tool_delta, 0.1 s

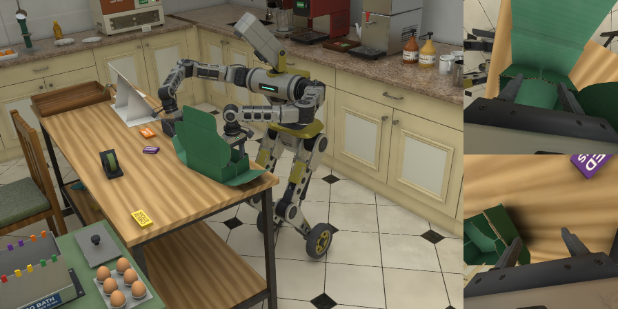R -322 900 1943, 20 95 -22, -55 30 78, 79. L -59 895 1657, 0 100 0, -72 0 -69, 70. Base. Camera 1781, -4 46 88, 100 8 0

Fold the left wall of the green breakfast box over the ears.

R497451485490501492501 L500501513502500499499 B500500500
